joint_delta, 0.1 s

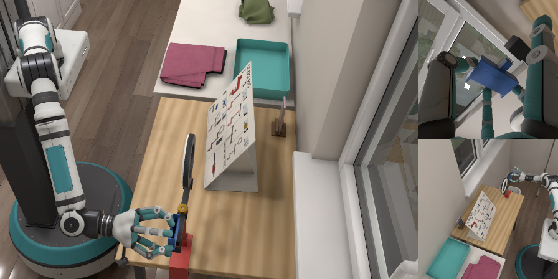R joints 66 68 67 107 71 148, 583 -604 1040, 100 -2 -4, 3 96 26, 62, tips 0 -40 146, 100 -33 140, 30 44 147, -16 18 141, -89 -29 145. Torso joints 744. Base. Camera 679 -1219 2045, -1 69 -72, 100 6 4

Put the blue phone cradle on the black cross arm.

R496520469502495511486t501528488i500500500m480463484r506496496l500500500 B500500500
